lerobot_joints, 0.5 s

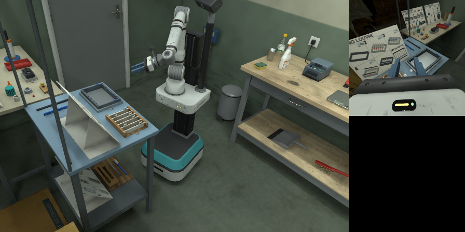R joints -21 -11 131 -78 64 -66, 472 -48 306, 59 -71 -38, -77 -63 0, 37. Torso joints 425. Base. Camera 1565 912 1071, -68 -41 -60, -56 83 7
{"j1.pos": -21.4, "j2.pos": -10.5, "j3.pos": 130.7, "j4.pos": -77.9, "j5.pos": 64.0, "j6.pos": -66.3, "grip.pos": 34, "t1.pos": 424.9, "forward.pos": 0.0, "left.pos": 0.0, "turn_left.pos": 0.0}

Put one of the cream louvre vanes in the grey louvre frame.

{"j1.pos": -16.6, "j2.pos": -7.5, "j3.pos": 136.0, "j4.pos": -72.1, "j5.pos": 28.1, "j6.pos": -84.0, "grip.pos": 17, "t1.pos": 425.0, "forward.pos": 0.0, "left.pos": 0.0, "turn_left.pos": 0.0}
